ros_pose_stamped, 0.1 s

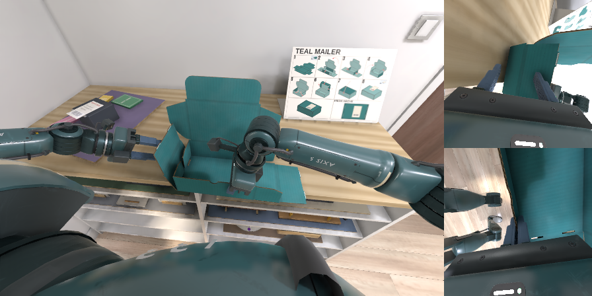R 353 102 54, -6 24 -97, 97 25 0, 3. L 370 353 94, 60 -60 -54, 15 -57 80, 68. Base. Head 22 45. Camera 105 30 473, 66 26 -71, 37 -93 0
right_pose: {position: {x: 0.3535, y: 0.1015, z: 0.0542}, orientation: {x: -0.607, y: -0.785, z: -0.077, w: 0.101}}
right_gripper: {position: 0.0026}
left_pose: {position: {x: 0.3702, y: 0.3532, z: 0.0939}, orientation: {x: 0.852, y: 0.210, z: 0.248, w: 0.411}}
left_gripper: {position: 0.0684}
base: {forward: 0.0000, left: 0.0000, turn_left: 0.000}
head: {pan: 0.380, tilt: 0.786}

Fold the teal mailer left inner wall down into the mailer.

right_pose: {position: {x: 0.3528, y: 0.1019, z: 0.0535}, orientation: {x: -0.601, y: -0.789, z: -0.074, w: 0.105}}
right_gripper: {position: 0.0000}
left_pose: {position: {x: 0.3803, y: 0.3224, z: 0.0933}, orientation: {x: 0.863, y: 0.205, z: 0.249, w: 0.388}}
left_gripper: {position: 0.0696}
base: {forward: 0.0000, left: 0.0001, turn_left: 0.000}
head: {pan: 0.377, tilt: 0.785}
